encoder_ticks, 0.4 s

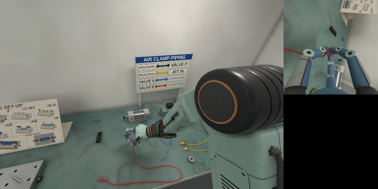R joints 0 17 130 -77 -47 81, 453 180 990, 43 71 -55, 85 -12 52, 8, tips 0 -14 147, 7 4 144, -12 7 147. Torso joints 260. Base. Head -13 33. Camera 60 189 1528, 81 -19 -55, -23 -97 0
2045,2236,3526,1172,1517,2973,8,0,-14,147,7,4,144,-12,7,147,260,0,0,2048,1896,2429

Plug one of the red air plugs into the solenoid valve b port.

2118,2265,3543,1388,1508,2812,0,0,-9,145,6,4,144,-8,0,144,260,0,0,2048,1896,2429
